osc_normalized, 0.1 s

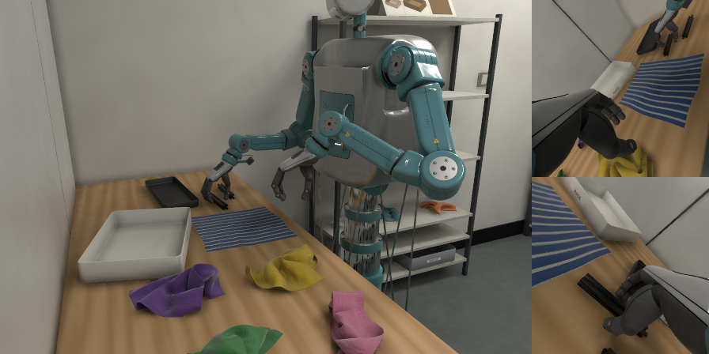R 423 -316 22, 0 0 -100, 99 11 0, 44, tips 15 17 124, 21 76 125, 4 76 125. L 333 141 163, 0 0 -100, -87 50 0, 41, tips 15 -19 124, 21 -75 125, 4 -75 125. Base. Camera 800 1097 532, -36 -89 -29, -92 38 -2

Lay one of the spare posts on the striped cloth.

[0.000, 0.000, 0.000, 0.000, 0.000, 0.000, 0.42, 0.000, 0.030, 0.000, 0.000, -0.030, 0.000, 0.000, -0.029, 0.000, 0.000, 0.000, 0.000, 0.000, 0.000, 0.000, 0.15, 0.000, 0.000, 0.000, 0.000, 0.000, 0.000, 0.000, 0.000, 0.000, 0.000, 0.000, 0.000]
